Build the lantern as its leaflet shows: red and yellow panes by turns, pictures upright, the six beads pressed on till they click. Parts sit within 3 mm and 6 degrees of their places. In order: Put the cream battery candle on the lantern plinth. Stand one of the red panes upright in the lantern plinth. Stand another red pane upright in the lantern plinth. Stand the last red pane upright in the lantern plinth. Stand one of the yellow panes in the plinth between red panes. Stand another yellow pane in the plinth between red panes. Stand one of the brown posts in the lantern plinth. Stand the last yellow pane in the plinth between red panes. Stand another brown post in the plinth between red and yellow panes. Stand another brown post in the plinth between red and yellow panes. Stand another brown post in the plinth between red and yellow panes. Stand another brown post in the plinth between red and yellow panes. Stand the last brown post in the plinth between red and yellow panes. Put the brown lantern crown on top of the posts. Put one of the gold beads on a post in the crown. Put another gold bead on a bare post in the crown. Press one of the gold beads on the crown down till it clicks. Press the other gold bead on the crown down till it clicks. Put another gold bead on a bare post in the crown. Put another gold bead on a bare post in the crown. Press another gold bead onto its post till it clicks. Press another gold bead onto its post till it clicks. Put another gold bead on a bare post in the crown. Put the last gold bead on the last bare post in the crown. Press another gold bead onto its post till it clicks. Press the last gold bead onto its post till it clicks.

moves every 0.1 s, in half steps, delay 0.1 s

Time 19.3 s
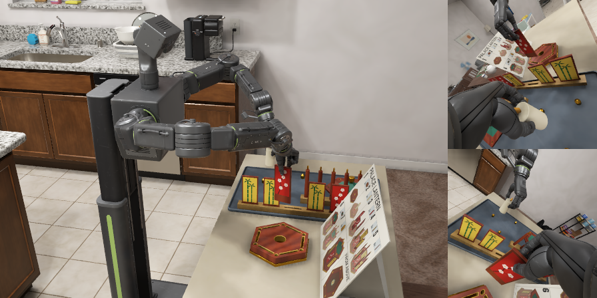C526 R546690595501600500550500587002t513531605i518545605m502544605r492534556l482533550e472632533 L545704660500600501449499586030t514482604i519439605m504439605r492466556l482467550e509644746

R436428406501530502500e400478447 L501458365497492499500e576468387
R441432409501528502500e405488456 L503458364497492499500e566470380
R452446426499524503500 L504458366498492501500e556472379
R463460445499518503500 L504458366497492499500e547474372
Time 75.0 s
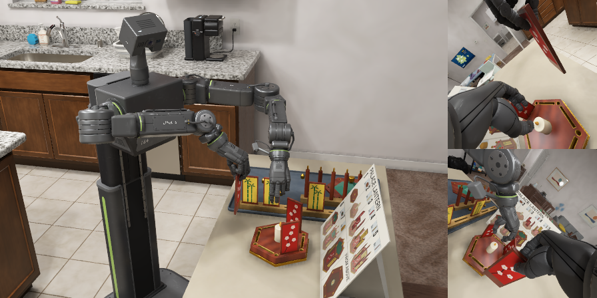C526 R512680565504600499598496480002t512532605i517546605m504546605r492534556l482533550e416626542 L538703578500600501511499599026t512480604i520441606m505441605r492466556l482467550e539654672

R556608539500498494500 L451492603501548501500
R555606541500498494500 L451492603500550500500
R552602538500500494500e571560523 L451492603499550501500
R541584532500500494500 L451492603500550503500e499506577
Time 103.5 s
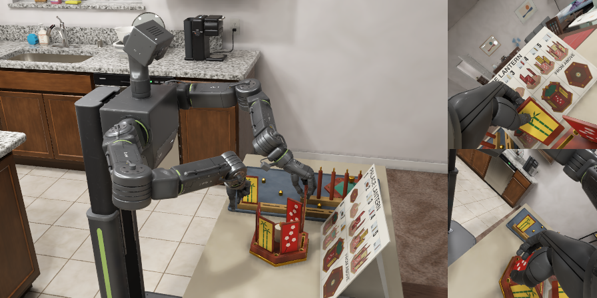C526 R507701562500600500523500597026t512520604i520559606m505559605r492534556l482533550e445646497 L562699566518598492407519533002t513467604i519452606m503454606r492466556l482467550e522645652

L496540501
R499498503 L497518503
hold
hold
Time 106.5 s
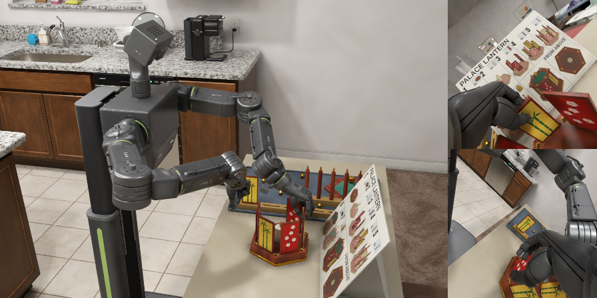C526 R507701562500600500523500597026t512520604i520559606m505559605r492534556l482533550e445647497 L562717567519598491408521534002t513467604i519452606m503454606r492466556l482467550e523656652

hold
L499498503t499500500i500503499m500500499
Lt500501500i500501500m500501500
L499496503i500499500m500499500
L499492503t500501500i500498500m500498500e499492498
L497478503t500501500i500497500m500497500e500482496
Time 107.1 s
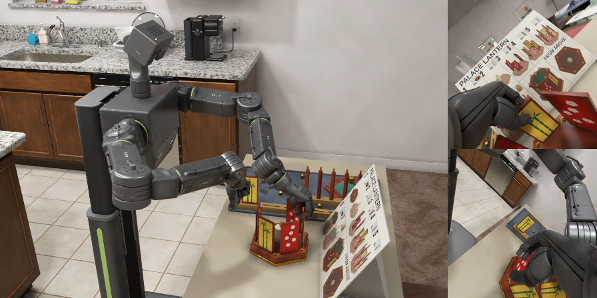C526 R507701562500600500523500597026t512520604i520559606m505559605r492534556l482533550e445647497 L562717567519598491408521534004t513469604i519452606m503453606r492466556l482467550e523656652

L498458505t500502500i499497500m499497500
L497438520500504500500t500508500i500492500m500491500
L496430542503508501500t500510500i500492499m501490499
L495444579504516505500i501494499m502492499
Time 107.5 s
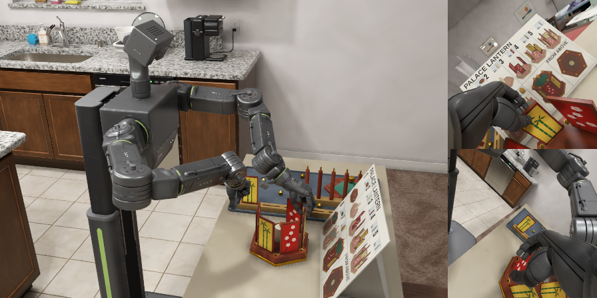C526 R507701562500600500523500597026t512520604i520559606m505559605r492534556l482533550e445646497 L562711567519598491408521534011t513472604i518447606m502449606r492466556l482467550e523652653

L494466609507522506500m502496499e514464618
L492484629507526508500i501499500e507466634
L493492635507528508500m501500500
L493492635508528510500
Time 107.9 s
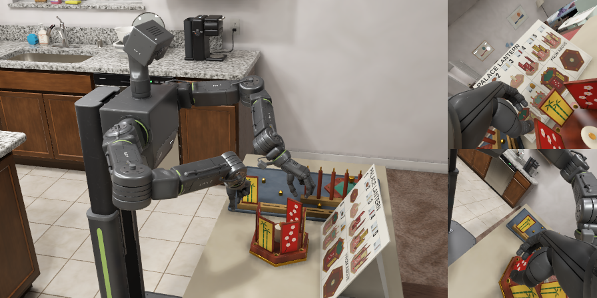C526 R507701563500600500523500597026t512520604i520559606m505559605r492534556l482533550e445647497 L561704586515599492413517547026t512480604i520441605m505441605r492466556l482467550e525644677

L493492635508528510500
L493492635508528510500e467480630
L493492635508530510500e459480620
L493492635508530510500e451478614
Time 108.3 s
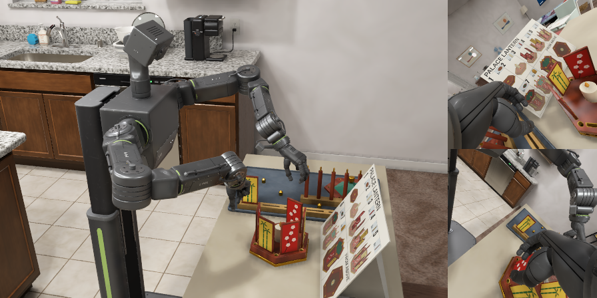C526 R507701562500600500523500597026t512520604i520559606m505559605r492534556l482533550e445647497 L560703606510599494420511560026t512480604i520441605m505441605r492466556l482467550e522642694

L493492635508528510500
L491492631507528508500
L491494625507526508500
L493496603507522506500
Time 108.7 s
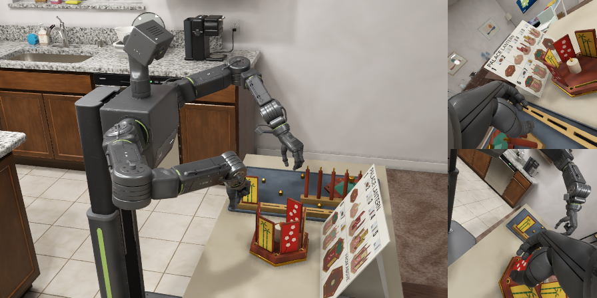C526 R507701563500600500523500597026t512520604i520559606m505559605r492534556l482533550e445647497 L559701628504600497431505573026t512480604i520441605m505441605r492466556l482467550e513640714

L494496575505516507500
L496498542
L497498520
L498498507
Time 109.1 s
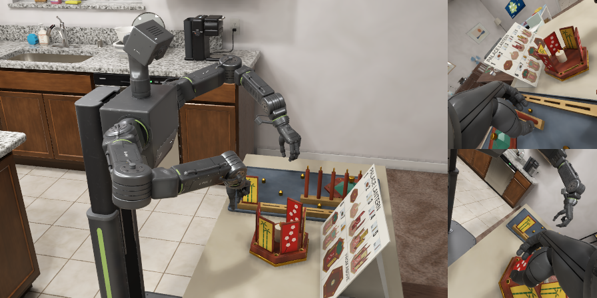C526 R507701563500600500523500597026t512520604i520559606m505559605r492534556l482533550e445647497 L558701643501600500439501580026t512480604i520441605m505441605r492466556l482467550e506641724

hold
hold
R501498519 L519496495500502500500t500502500i500498500m500498500
R506500540 L545494488
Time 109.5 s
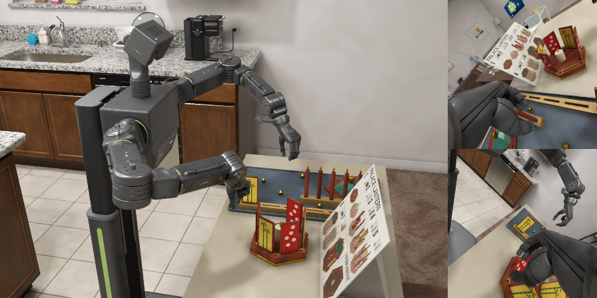C526 R507701563500600500523500597026t512520604i520559606m505559605r492534556l482533550e445646497 L559701644500600500440500580027t512480604i520441605m505441605r492466556l482467550e506641724

R516500571e562482522 L582490478e542494446
R523502596e583478533 L607488473e552498427
R526500614e597474547 L626490470e558508414
R525500623e603476558 L621496470e557520406
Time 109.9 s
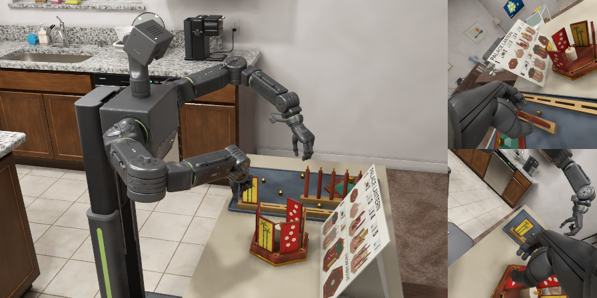C526 R511701578500600499522501597027t512520604i520559606m505559605r492534556l482533550e458643503 L575699639499600500441499580030t512482604i520439605m505439605r492466556l482467550e514641713

R526498627502502499500e605476570 L590514477
R524500628e601478577 L551530487
R524500628e599482587 L522528496
R524500628e592486594 L506516500501500497500
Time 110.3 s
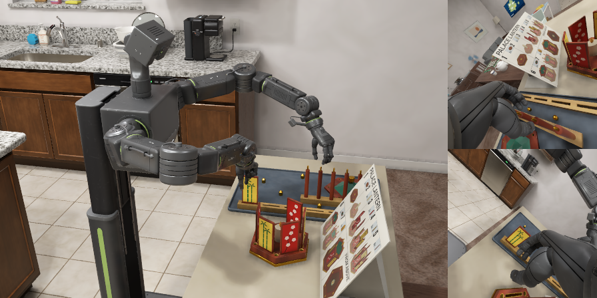C526 R516702599499600499523501597027t512520604i520559606m505559605r492534556l482533550e475639515 L588703636499600500440500580030t512482604i520439605m505439605r492466556l482467550e519645704

R525498629e586488600 L498506501
R526502627e577490604
R523508619e568500603
R521518607e555504597
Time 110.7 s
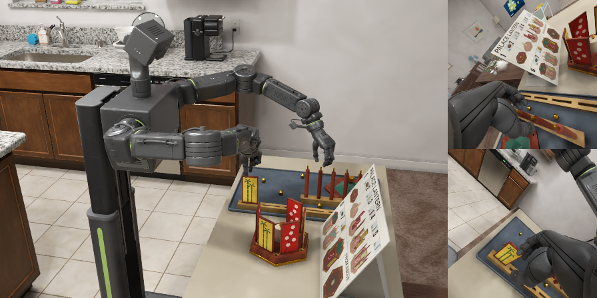C526 R520702618499600499523501597027t512520604i520559606m505559605r492534556l482533550e486637528 L588704637500600501441499581030t512482604i520439605m505439605r492466556l482467550e520645703

R513528576
R507536542
R501528515
hold
